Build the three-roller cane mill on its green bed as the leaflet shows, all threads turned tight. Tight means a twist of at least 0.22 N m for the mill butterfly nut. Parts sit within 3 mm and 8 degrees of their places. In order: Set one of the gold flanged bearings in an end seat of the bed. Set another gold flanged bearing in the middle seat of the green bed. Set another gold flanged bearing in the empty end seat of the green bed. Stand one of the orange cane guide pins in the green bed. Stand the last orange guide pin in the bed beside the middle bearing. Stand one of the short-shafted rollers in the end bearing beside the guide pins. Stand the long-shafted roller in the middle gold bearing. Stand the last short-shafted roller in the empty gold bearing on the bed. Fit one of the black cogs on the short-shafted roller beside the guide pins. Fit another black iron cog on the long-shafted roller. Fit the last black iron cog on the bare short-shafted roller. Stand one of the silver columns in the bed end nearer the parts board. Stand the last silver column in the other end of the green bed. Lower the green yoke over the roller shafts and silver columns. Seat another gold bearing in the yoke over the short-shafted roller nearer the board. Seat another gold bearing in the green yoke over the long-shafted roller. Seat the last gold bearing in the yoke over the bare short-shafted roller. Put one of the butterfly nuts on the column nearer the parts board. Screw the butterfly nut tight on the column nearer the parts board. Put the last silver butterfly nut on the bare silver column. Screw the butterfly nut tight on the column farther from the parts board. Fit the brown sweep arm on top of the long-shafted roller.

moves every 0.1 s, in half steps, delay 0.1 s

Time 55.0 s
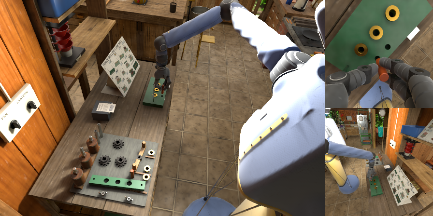C547 R516753535509599505588490547000t500488676i515510677m485512678e602612548

R504512495
hold
hold
hold
hold
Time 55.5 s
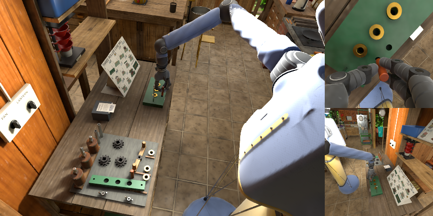C547 R516756535508600505588490547000t500488676i515510677m485512678e601614548

hold
R499494496
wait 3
R502498496
R502502496
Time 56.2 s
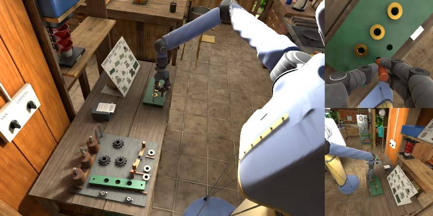C547 R516756535508600505588490547000t500488676i515510677m485512678e601614548

R503506498
R503506498
R502506496
R500506497
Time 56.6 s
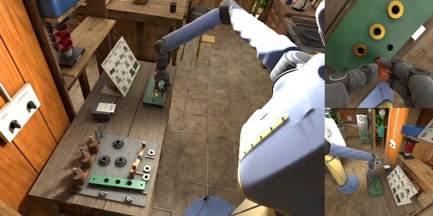C547 R516758535508600505588490547000t500488676i515510677m485512678e600615548

R502506499
R502506499
R500506497e496520501
R500506497500500497500e496528498
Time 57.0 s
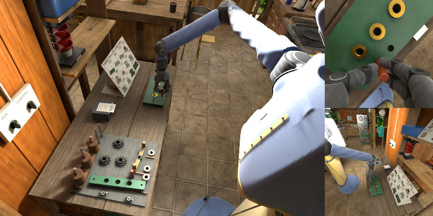C547 R516760535508599505588490547000t500488676i515510677m485512678e600616548

R500508497
R499508496
R500506497
R500506497502500499500
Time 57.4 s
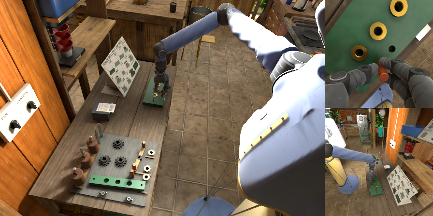C547 R516763535510599505588489547000t500488676i515510677m485512678e599620547

R500504497
hold
R502496499500500500500
hold
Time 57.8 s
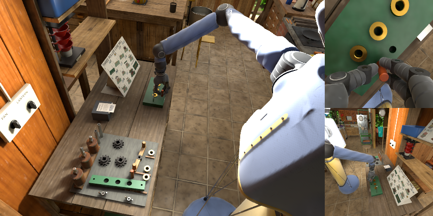C547 R516764535510599506588488547000t500488676i515510677m485512678e598621547

hold
R502496496t500508497i500495498m500494498
Rt500500499i500502500m500500499
Rt500493500i500508500m500506500
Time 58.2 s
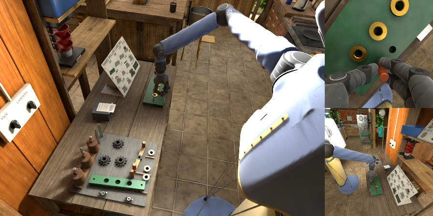C547 R516764535510599506588488547000t500488676i515510678m485512678e598621547

R500496497t500490500i500510500m500508500
Rt500491501i500510501m500508501
Ri500506500m500505500
Rt500499500i500502500m500501500
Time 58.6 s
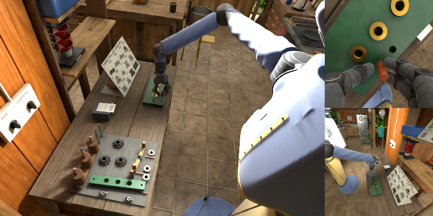C547 R516764535510599506588488547019t500478677i515520678m485520678e598621547

hold
R500488497
R502474496
R503452498
R503428498
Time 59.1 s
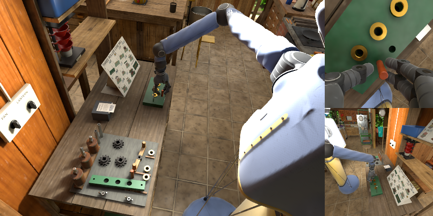C547 R516761535510599506588488547020t500478676i515521678m485520678e600619548

R500408497500502500500
R500396497499506498500
R498394484499510498500e514460502
R492400464500514500500e498460497
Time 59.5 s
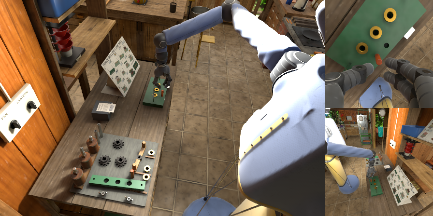C547 R516744535510599505589489545020t500478676i515521678m485520678e604613549

R484422436500516500500e477462492
R478450410500518500500e455462485
R473474396499520498500t500499500m500501500e444474483
R474490391499520498500e437492481
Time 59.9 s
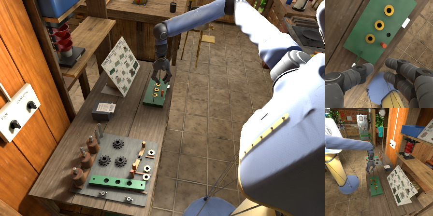C547 R513727522509600505593490534020t500478676i515521678m485520678e602604547

R474500391500518500500e432488477
R477508391500518500500e426482472
R475510392498518501500e428490470
R478512393498518501500
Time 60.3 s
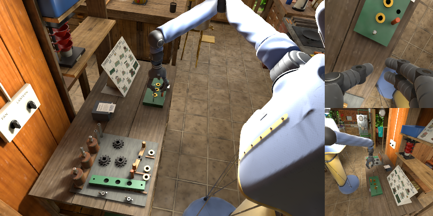C547 R507728500509599504597490520021t500477676i515521678m485521678e587600542

R478510393498518501500
R476512394498520501500
R475512395498518501500e431514465
R475512395498518501500e432512463
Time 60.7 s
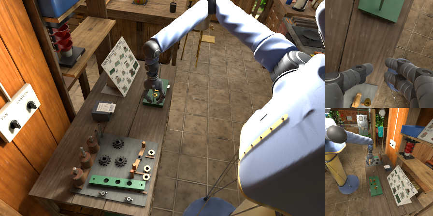C547 R501731477509600502599491506021t500477676i515521678m485521678e571602535

R475510392498518501500e432518460
R475510392498518501500e433522457
R475510395498518501500e433522454
R476512394498518501500e433524450
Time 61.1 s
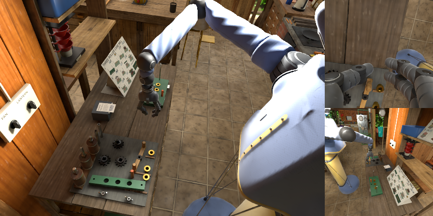C547 R494734451508600501599492491021t500477676i515521678m485521678e551605523

R476512394498518501500e433522447
R477512394500518500500
R474510394498518501500
R476514394498518501500
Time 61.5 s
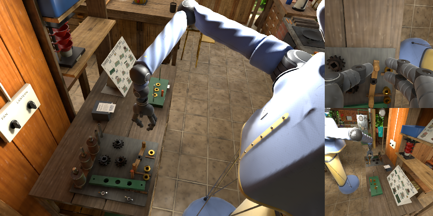C547 R489737431508600500597492479021t500477676i515521678m485521678e538608512

R476510397498520501500e444526434
R476512394500520500500e441526431
R476510394500518500500e443524430
R475510392498518501500
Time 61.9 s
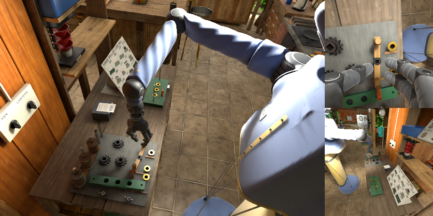C547 R484741408508600498593492465021t500477676i515521678m485521678e525614497

R476516394498518501500
R478516400498516501500
R479516415500514503500
R487524436501512502500
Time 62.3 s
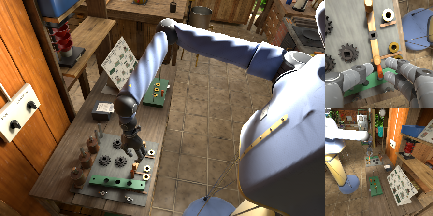C547 R477744383508600496587492452021t500477676i515521678m485521678e512622477

R493528463500508500500e486522470
R498526484
R502518496
hold
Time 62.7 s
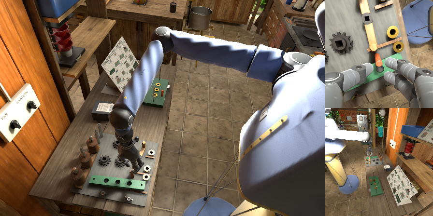C547 R476750377508600496585492447021t500477676i515521678m485521678e510625472

hold
hold
R500518497
R500540497
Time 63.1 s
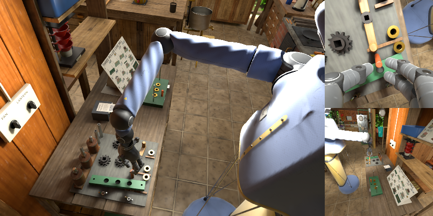C547 R476751377507600496585492448021t500477676i515521678m485521678e510626472

R500550497
R500548497500500503500
R502540499
R502526499
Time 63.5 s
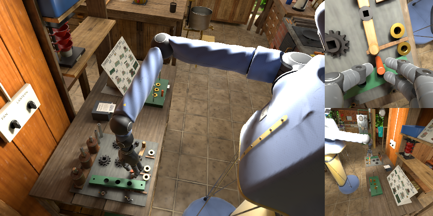C547 R475761377507600496585492448021t500477676i515521678m485521678e510633471

R503512498
R502502496
hold
Rt500504500i500497500m500496500
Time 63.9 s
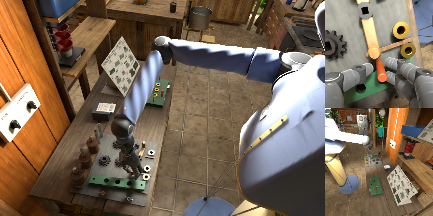C547 R476765377506600496585492448021t500477676i515521678m485521678e510636471

Rt500505500i500496500m500495500
Rt500505500i500496500m500495500
Rt500505500i500496500m500495500
Rt500505500i500496500m500495500
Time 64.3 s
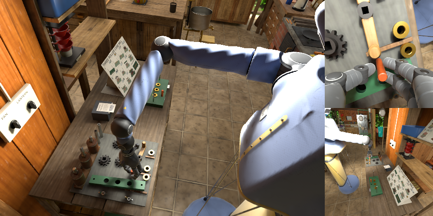C547 R475765377506600496585492448011t500483676i515517678m485516678e510636471

Rt500505500i500496500m500495500
Rt500502500i500496500m500494500
Rt500499500i500496500m500500499
Ri500495500
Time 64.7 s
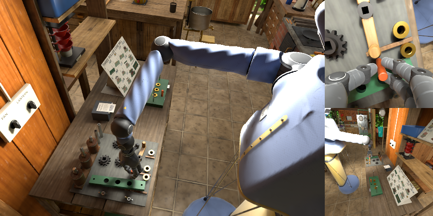C547 R475765377506600496585492448005t500486677i515513678m485512679e510636471

Ri500495500m500501499
Rt500501500i500498500
Rt500505498i500499499m500497499
Rt500509497i500497498m500494498
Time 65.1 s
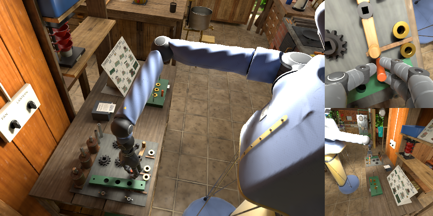C547 R475765377506600496585492448005t500485677i515510678m485513678e510636471

Rt500511496i500494497m500492498
Rt500506497i500496498m500495498
Rt500506497i500495498
hold
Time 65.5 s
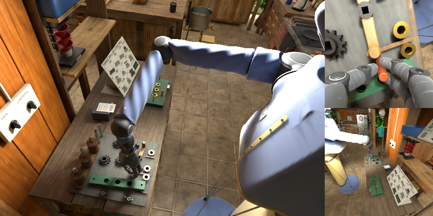C547 R475765377506600496585492448001t500487676i515510678m485512678e510636471

Rt500506498
hold
R502494499
R502482499
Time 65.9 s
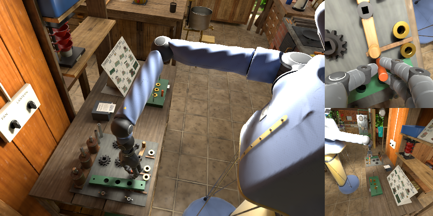C547 R476765377506600496585492448001t500487676i515510678m485512677e510636471

R502464499
R503442505e502458513
R506422515
R511416539t500507497i500494498m500494498
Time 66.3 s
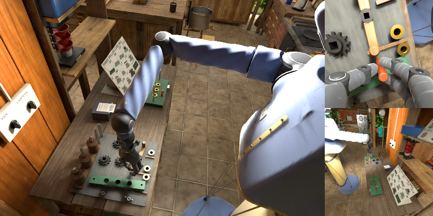C547 R476756378506600496585493448001t500487676i515510678m485512677e510631473

R517422562t500508496
R521434581t500509496i500493497m500493498e540448574
R523448591500500497500e543426568
R525462595e548434571
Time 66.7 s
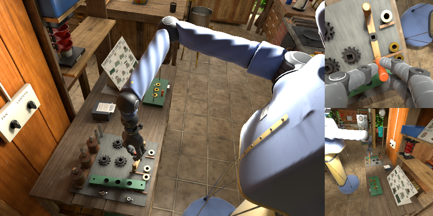C547 R480740393506600495585493447000t500488676i515510678m485511678e517618486

R527470596e557464577
R526478599e562478577
R528488602e565488574
R526484602e569484574
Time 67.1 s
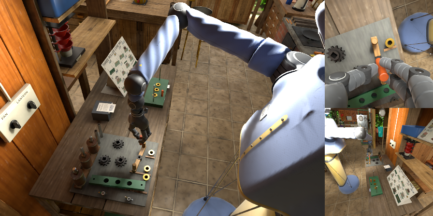C547 R485735415507600495585492448000t500488676i515510678m485511678e529608502

R526486602499500498500e572488571
R527488601e573490568
R527488601e574490563
R527488601e576492559
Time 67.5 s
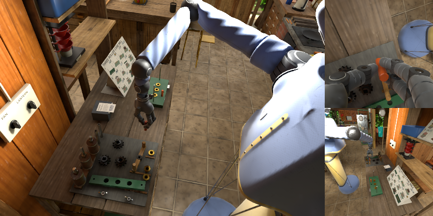C547 R491732441507600494585491448000t500488676i515510678m485511678e549604521

R527488601e579494557
R526484602e579492552
R527488601e574494546
R526486599e574494543
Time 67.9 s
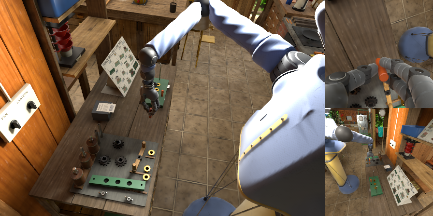C547 R496731461507600494585491448000t500488676i515510678m485511678e562603530

R527488601e574500538
R527486604e574500536
R526486602e571494531
R527488601e568498527
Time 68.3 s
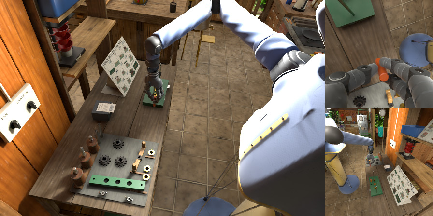C547 R502728484508600494585490448000t500488676i515510678m485511678e579601539

R527488601e567502526
R527486601e562504522
R527490601e557502518
R526496602e549504514
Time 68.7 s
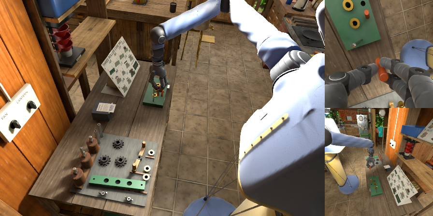C547 R508727507508600494585490448000t500488676i515510678m485511678e595601545

R524502600500500500500e549508514
R526512599e540512511
R527522596e531526510
R525536590
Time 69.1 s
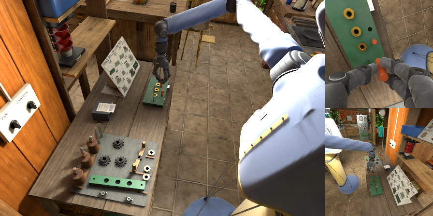C547 R513729529508599493585489448000t500488676i515510678m485511678e606602548

R523554581
R517570562
R512580541
R507574520
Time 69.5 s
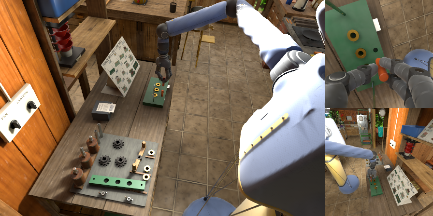C547 R518743546509599493585489448000t500488676i515510678m485511678e609609550

R505558507
R503540498e482518496
R501526494e482508496
R501512494e488508496
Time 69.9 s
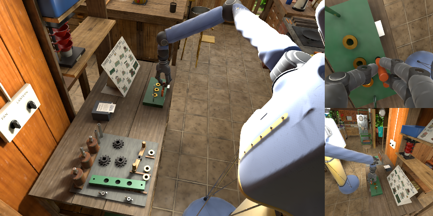C547 R518755548509599493585489448000t500488676i515510678m485511678e606614549

R500500497
hold
hold
hold
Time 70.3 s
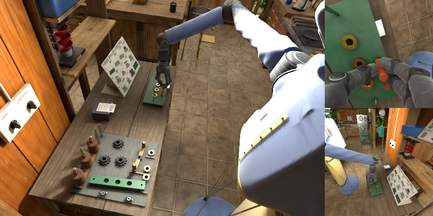C547 R518756548508599494585490448000t500488676i515510678m485511678e606614549

R501500494
R501504494
R501504494
R502504496
R502504496
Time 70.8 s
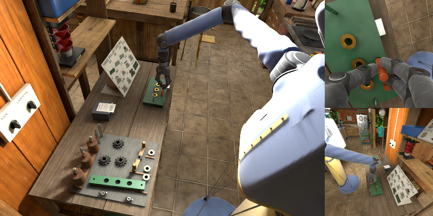C547 R518758547508599494585490448000t500488676i515510678m485511678e605615549

R502506496
R500506497
R502506499499502498500
R500506497
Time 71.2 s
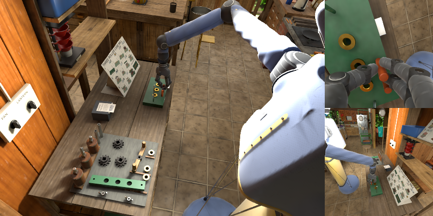C547 R518760547508599494585490448000t500488676i515510678m485511678e605616549

R500506497
R500506497
R500506497499500498500
R500506497
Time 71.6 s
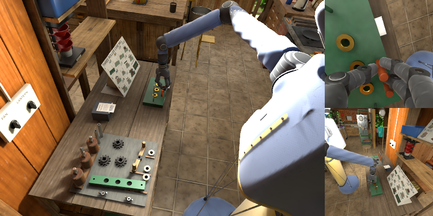C547 R518762547509599493584489447000t500488676i515510678m485511678e603617549

R500506497
hold
hold
hold
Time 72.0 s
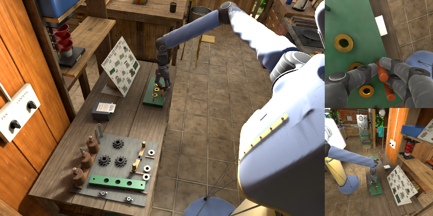C547 R518764547510599492584488447000t500488676i515510678m485511678e602618548

R502498499t500508497
Rt500504498i500498498m500497498
Rt500496500i500505500m500504500
R502496496t500491500i500510500m500509500
R502496496t500490501i500510501m500509501
